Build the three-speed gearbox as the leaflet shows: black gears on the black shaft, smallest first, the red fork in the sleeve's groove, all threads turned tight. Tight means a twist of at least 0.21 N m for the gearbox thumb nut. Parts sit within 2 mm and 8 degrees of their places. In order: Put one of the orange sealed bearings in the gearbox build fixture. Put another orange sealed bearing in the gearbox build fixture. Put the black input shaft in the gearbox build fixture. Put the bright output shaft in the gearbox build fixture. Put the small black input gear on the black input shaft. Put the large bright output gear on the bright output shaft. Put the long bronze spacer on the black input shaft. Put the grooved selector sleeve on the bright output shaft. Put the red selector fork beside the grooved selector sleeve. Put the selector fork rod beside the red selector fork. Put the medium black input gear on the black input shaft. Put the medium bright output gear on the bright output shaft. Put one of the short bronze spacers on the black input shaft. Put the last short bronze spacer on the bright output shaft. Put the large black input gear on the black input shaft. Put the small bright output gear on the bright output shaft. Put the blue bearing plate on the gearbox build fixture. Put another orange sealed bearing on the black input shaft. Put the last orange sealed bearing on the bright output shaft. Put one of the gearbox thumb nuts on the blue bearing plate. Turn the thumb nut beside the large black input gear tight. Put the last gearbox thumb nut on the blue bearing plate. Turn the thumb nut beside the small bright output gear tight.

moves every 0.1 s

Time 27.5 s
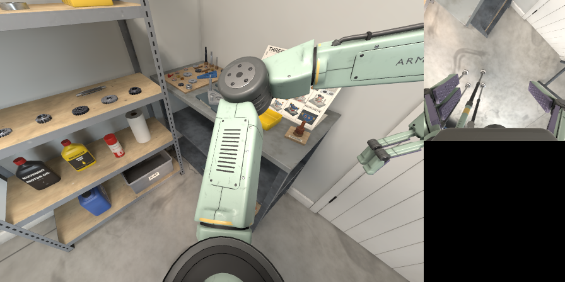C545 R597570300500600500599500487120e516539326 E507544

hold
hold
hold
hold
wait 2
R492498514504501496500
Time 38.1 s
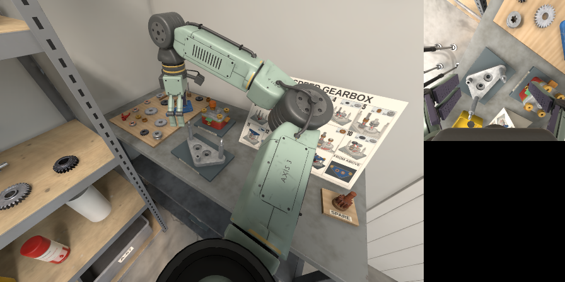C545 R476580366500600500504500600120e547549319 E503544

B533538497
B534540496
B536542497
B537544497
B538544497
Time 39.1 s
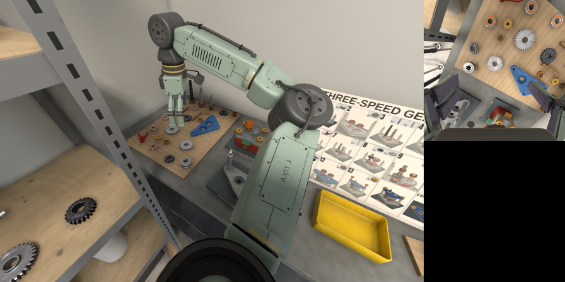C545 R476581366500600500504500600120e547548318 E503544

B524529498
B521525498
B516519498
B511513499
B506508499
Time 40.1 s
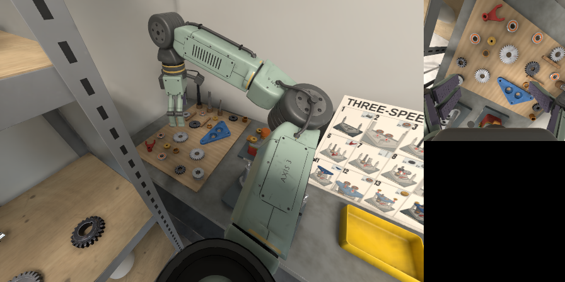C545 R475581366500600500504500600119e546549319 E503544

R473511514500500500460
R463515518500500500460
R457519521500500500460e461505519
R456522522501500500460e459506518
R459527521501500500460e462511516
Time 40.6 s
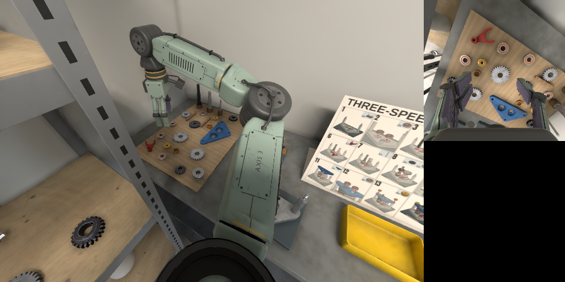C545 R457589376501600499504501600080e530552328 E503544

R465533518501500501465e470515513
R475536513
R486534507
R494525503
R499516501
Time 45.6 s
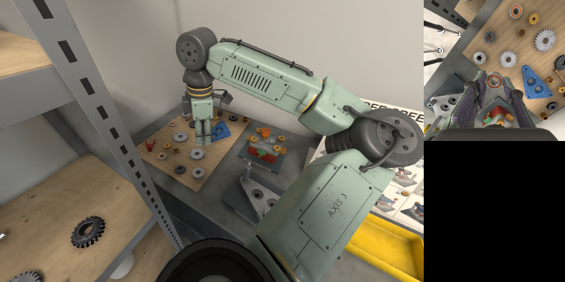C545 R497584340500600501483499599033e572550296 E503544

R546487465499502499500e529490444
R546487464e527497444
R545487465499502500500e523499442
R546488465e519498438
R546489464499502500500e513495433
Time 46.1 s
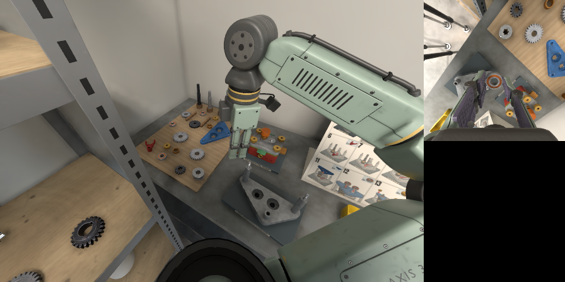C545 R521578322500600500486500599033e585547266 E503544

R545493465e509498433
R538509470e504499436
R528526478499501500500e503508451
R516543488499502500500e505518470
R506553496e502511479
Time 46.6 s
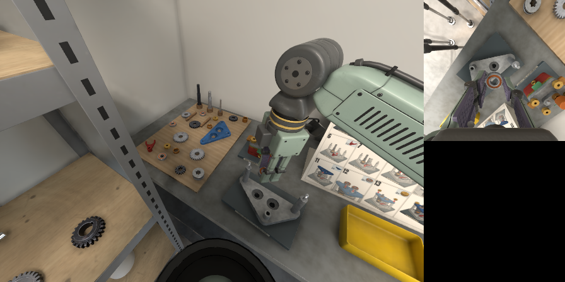C545 R537586309500600500489500599033e588551239 E503544

R501552500500501499500e501506486
R500542500501501499500e502508492
R500531500
R500519500
R500509500
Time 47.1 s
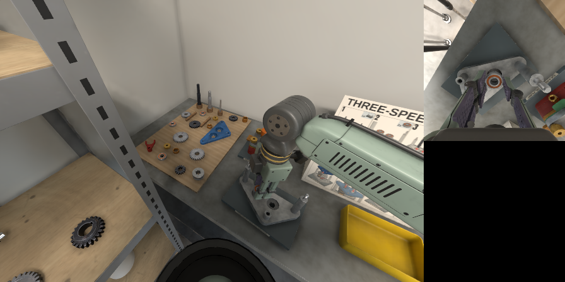C545 R538606308500600500490500599033e589555235 E503544

hold
hold
hold
R500504500
R500508501
R500510501
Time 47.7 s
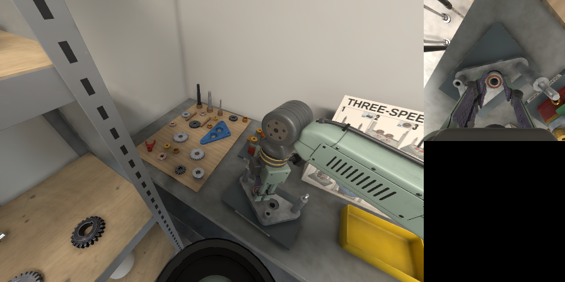C545 R538608309501600500490500599033e589557235 E503544

R500508500
hold
hold
hold
R500500500500500500510
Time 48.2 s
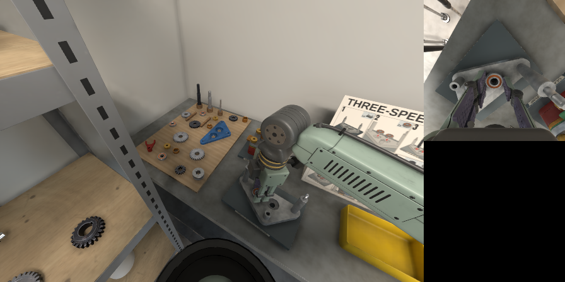C545 R538610309501600500490500599033e590558235 E503544

R500500500500500500509
hold
hold
R500498500
R500494500
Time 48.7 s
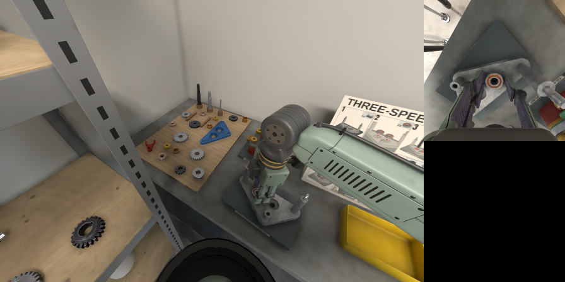C545 R538610309500600500490500599042e590558235 E503544

R500493500500500500477
hold
hold
hold
hold
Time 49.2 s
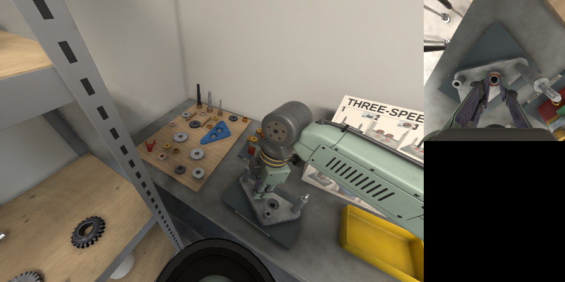C545 R538608309501600500490500599019e589557235 E503544

hold
R500502500
R500505500e500499498
R500508500
R500510500
R501512500
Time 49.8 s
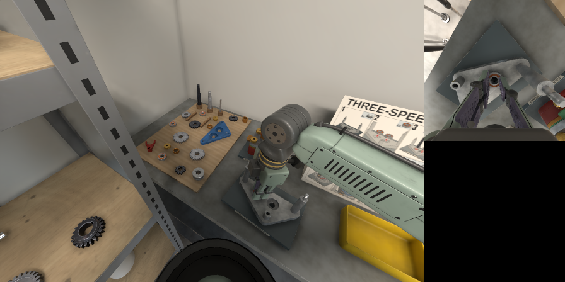C545 R538610309500600500490500599019e590557235 E503544

R501513500
R500513500
hold
hold
R500505500
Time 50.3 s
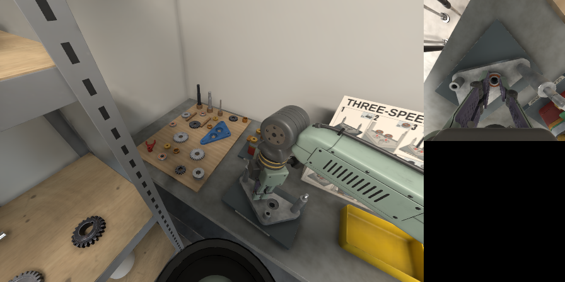C545 R538611309501600500490500599019e590558236 E503544

R501494500
R501474500e496488498
R500454500500499500500e494478499
R496446500500497500500e493475504
R490446501500496500526e492474509
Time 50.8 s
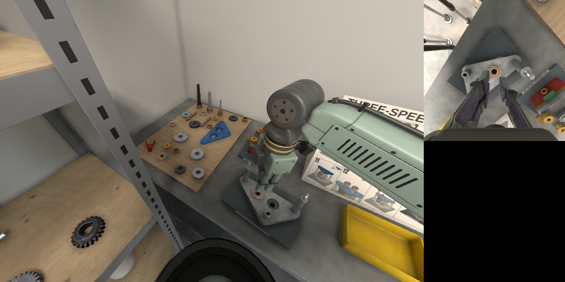C545 R538595309500600500488500599019e588551235 E503544

R476455503500496500500e490471518
R461467505499497500500e493478534
R450485507499497500500e496489550
R445498509500496501500e496498561
R444507511500496501500e489493560
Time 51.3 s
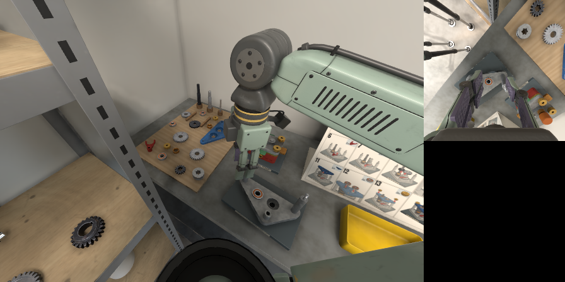C545 R518581312501600500482500598045e584542255 E503544

R445509515500496501500e484494562
R448510520500496500500e479498566
R449509525500495501500e474508572
R450509529500495501500e469504564
R452510532500496501500e465507560
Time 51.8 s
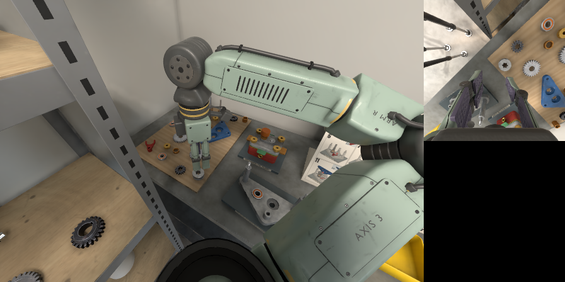C545 R491586323500600499474501597045e572541288 E503544

R453510534501496500500e463510556
R453510535501496501500
R453509535501496501500
R455510534501497500500e458499534
R456516533501497500500e459502531
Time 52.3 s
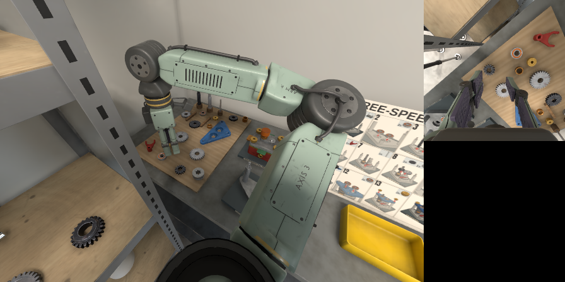C545 R467591340501600499468501595045e551543313 E503544

R460523531501497501500e463508527
R470530523501497501500e475514521
R483533514e488515513
R493528507501498501500
R498519503
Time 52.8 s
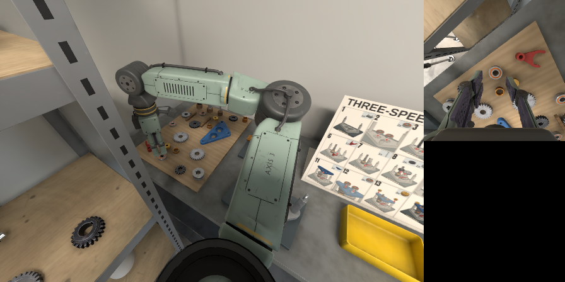C545 R454605350500600499463501593045e539549323 E503544

R500509501
R500503500501500500500
hold
hold
R501505501
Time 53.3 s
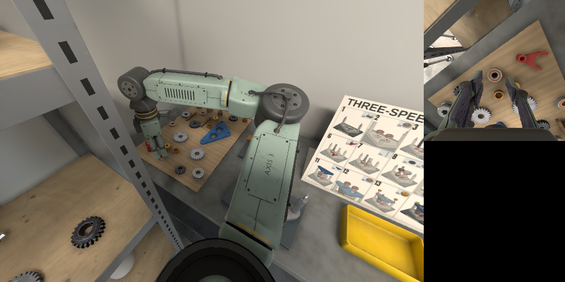C545 R454607350500600500463500593045e540551323 E503544

R501511501
R500517501
R500518500
R500514500e501504501
R500508500
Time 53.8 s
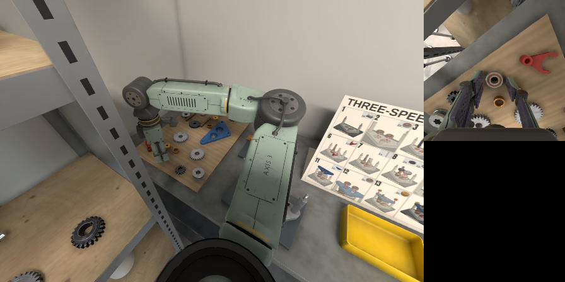C545 R454614350500600500463500593045e540554324 E503544

R500504500
hold
hold
R500500500500500500480
hold
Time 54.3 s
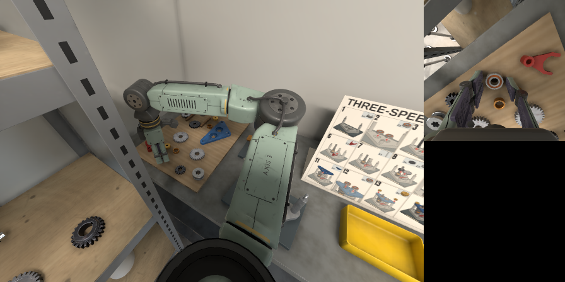C545 R454615351500600500463500593042e540554325 E503544

hold
hold
hold
hold
hold
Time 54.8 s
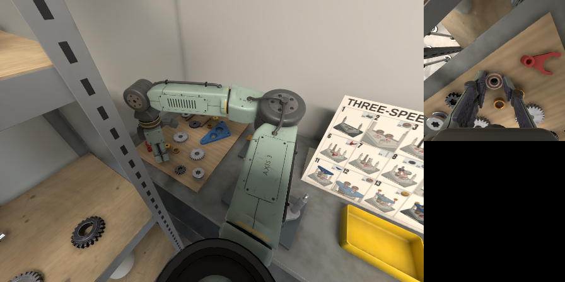C545 R454615351500600500463500593033e540554325 E503544

hold
R500492500
R501483499
R506469495500501500500e505484492
R513461488500502500500e511479486
R523464478500502500500e522481480
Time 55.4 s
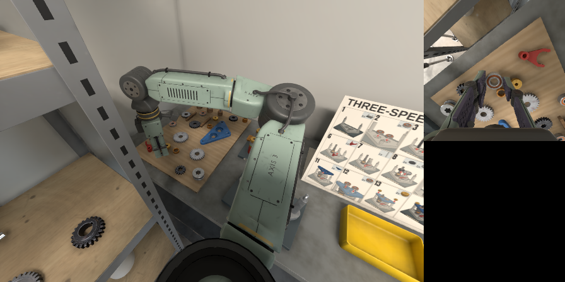C545 R456604348500600500464500593033e543549321 E503544

R531474470500502500500e531488476
R537484466499503500500e537493472
R541489464499503499500e539498469
R544493465499503499500e541502465
R545495467499503499500e541504462
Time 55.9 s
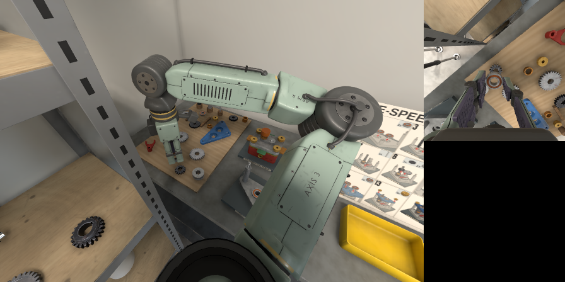C545 R475595331500600501468499595033e561545306 E503544

R548496470499503500500e541509459
R549496472499503500500e538513457
R549498475499503500500e536517454
R551499477499503499500e534519451
R552499480499503499500e530512443
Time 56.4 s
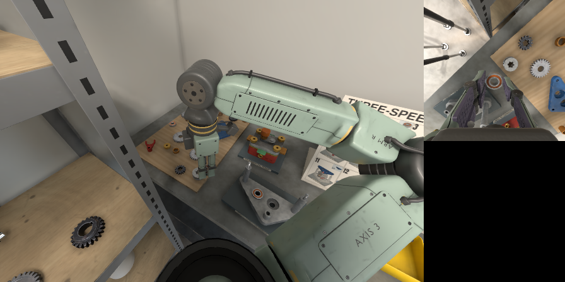C545 R500593317500600501474499596033e581553282 E503544

R552500482499503499500e524504435
R553500482499503499500e518498427
R553500482499503500500e511497425
R553500482500503500500e504498427
R553502483500503499500e498498430
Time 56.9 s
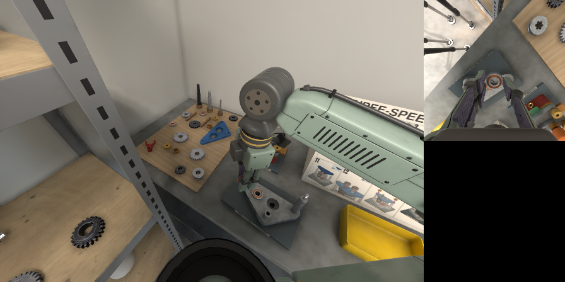C545 R527593308499600500479500598033e589554245 E503544

R550508484500502499500e495504440
R546515485499502499500e493504446
R533524489e494506463
R520529494500502499500e498511478
R509526498e501513490
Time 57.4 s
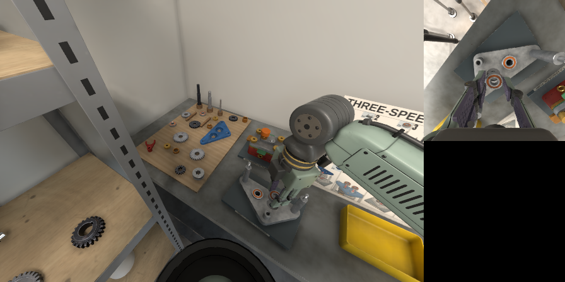C545 R547603301500600500483500598033e587557222 E503544

R503516500
R500508500
hold
hold
hold
R499503500
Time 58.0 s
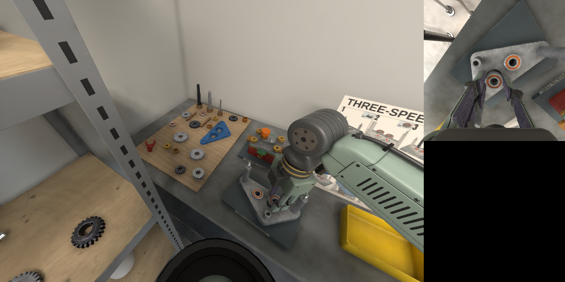C545 R548607301500600500483500599033e587560221 E503544

R499507500
R499509500
R500507500
hold
hold
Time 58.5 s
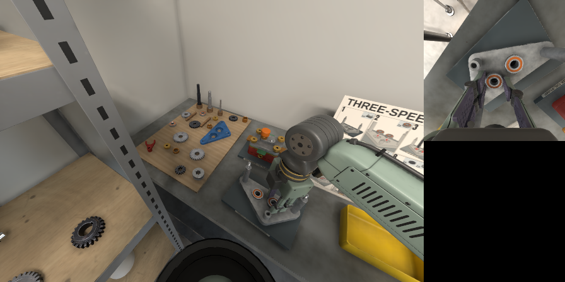C545 R548610301500600500483500599033e587562221 E503544

hold
R500500500500500500510
R500500500500500500509
hold
hold
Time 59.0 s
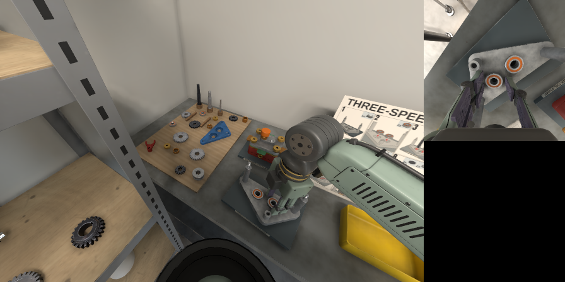C545 R548610301500600500483500599042e587562221 E503544

R500498500
R500494500
R500493500500500500477
hold
R500499500
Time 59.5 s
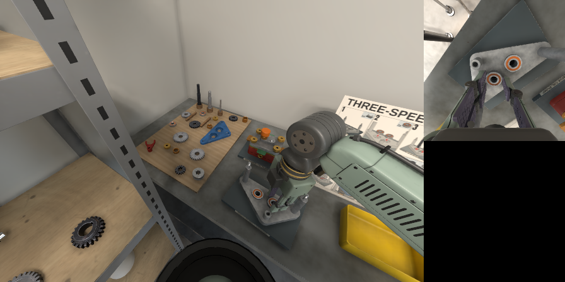C545 R548608301500600500483500599028e587561221 E503544

hold
hold
hold
R500502500
R500507500
R500510500e500502498
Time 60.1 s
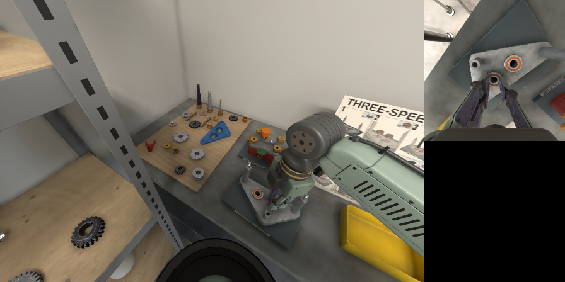C545 R548609301500600500483500599019e588561221 E503544

R500510500
R500510499
hold
hold
hold
R501511500
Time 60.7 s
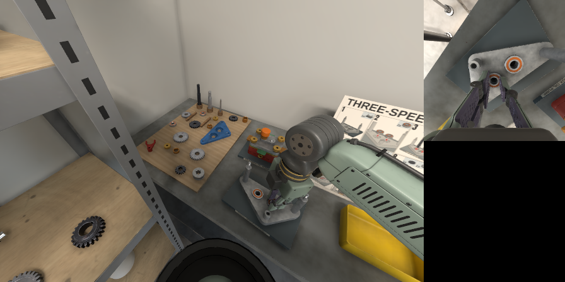C545 R548610301500600501483499599019e588561221 E503544

R501513500
hold
hold
R500504500499500500506
R500495500
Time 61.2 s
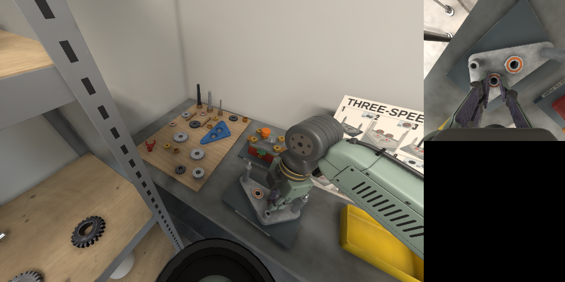C545 R547610301500600500483500599020e587561221 E503544

R500483501e499491501
R499473504500501500500e498484505
R497473518500504502500e500480519
R494478534500508504500e502479534
R491485546499511505500e502479546
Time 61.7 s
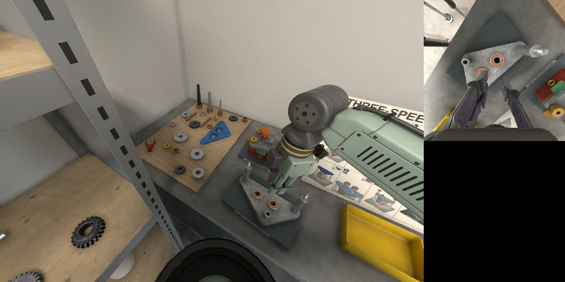C545 R546599310497600500491500600025e587554228 E503544

R487489552500513506500e501484551
R484492554500513506500e499488551
R483494555501514506500e497490550
R482496553501514507500
R480496553502514507500e498511549
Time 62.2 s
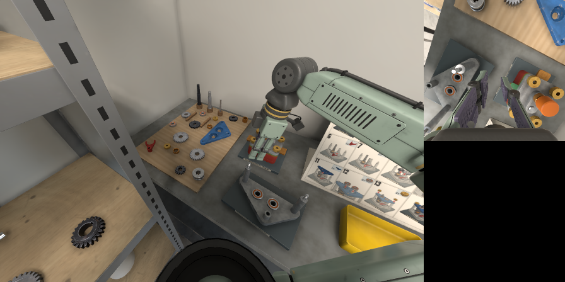C545 R538595338485599501515501599025e587548255 E503544

R478496553503514507500
R476497553503515507500
R474495552503516507500
R473495552503516507500e486498538
R474494550504516507500e484494534
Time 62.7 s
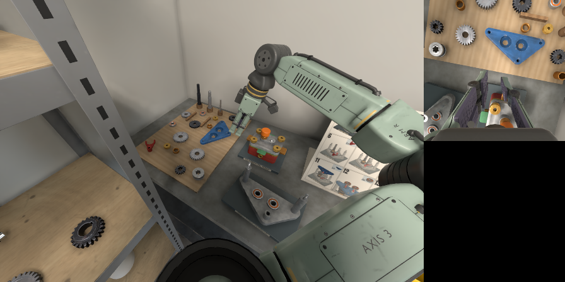C545 R525592365475596510540501591025e582550278 E503544

R473492551504516507500e483496533
R472491550505516506500e482497532
R471490550505517506500
R471489549505517505500e480506533
R473489548505518505500
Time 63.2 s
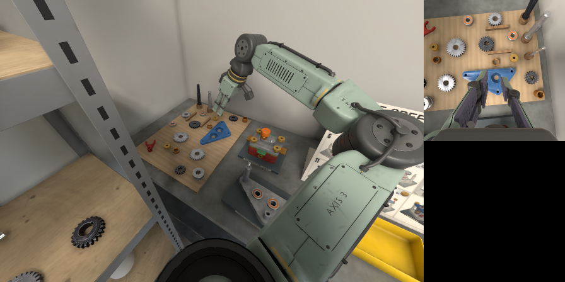C545 R510587391470592524565501576025e572549296 E503544

R472488550506518505500
R473486550506518504500
R474486549506518503500
R474487550505518503500e465501531
R475490550505518503500
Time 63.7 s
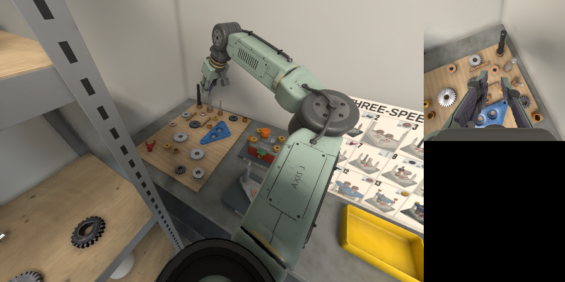C545 R497580416475588540585501552025e556549313 E503544

R476492551505517503500
R480498547505515501500
R484504538504512501500
R490509526
R496511515502503500500
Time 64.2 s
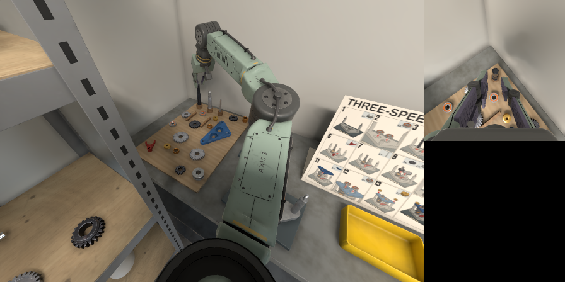C545 R488581435481585549594501535025e536551325 E503544

R500507507
R500503502
Re500496499
hold
hold
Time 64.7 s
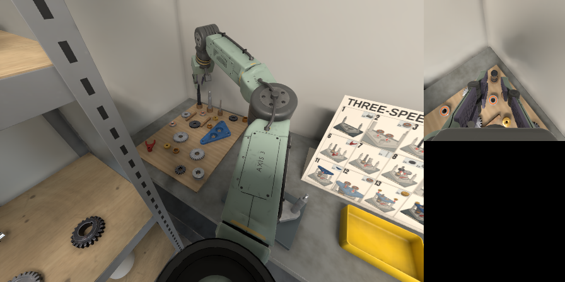C545 R488582437482585550594500534025e535551326 E503544

R500505503
R499510505
R497515508
R497516509
R497516510
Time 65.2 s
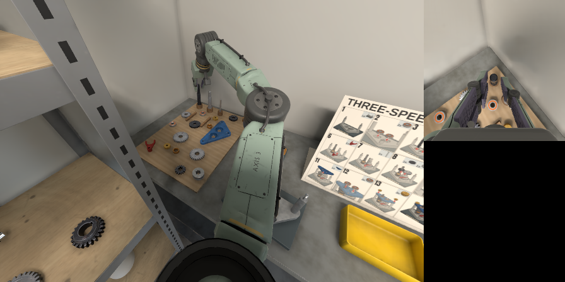C545 R487588440482585550594500534025e534554327 E503544

R497515509
R497512507
R498507504
R500503502
hold
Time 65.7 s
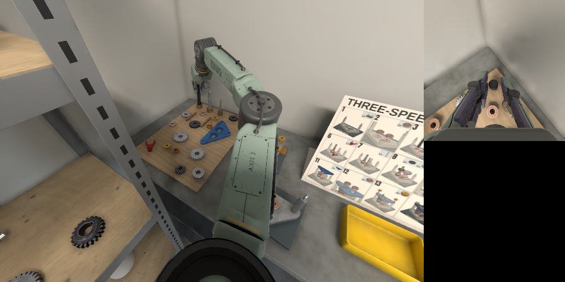C545 R486593443482585550594500534025e531558329 E503544

hold
R500500500499500500482
hold
R499500500500500500500
hold
